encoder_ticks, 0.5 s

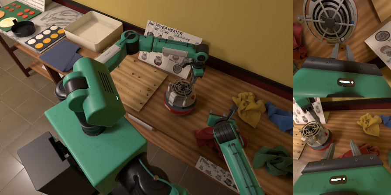R joints 69 69 -68 132 54 -51 39, 568 -216 1101, 69 42 -59, 52 -85 0, 52. L joints 94 14 -94 69 94 -89 -163, 696 35 1046, 1 2 -100, 62 78 2, 23. Torso joints 676. Base. Camera -10 -323 1887, 40 43 -81, 74 -67 1
2829,2829,1278,3547,2667,1466,2497,52,3121,2205,979,2838,3116,1036,193,23,676,0,0,2048

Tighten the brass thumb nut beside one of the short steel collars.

2829,2828,1278,3546,2667,1466,2497,52,3121,2203,977,2837,3115,1032,194,38,676,0,0,2048
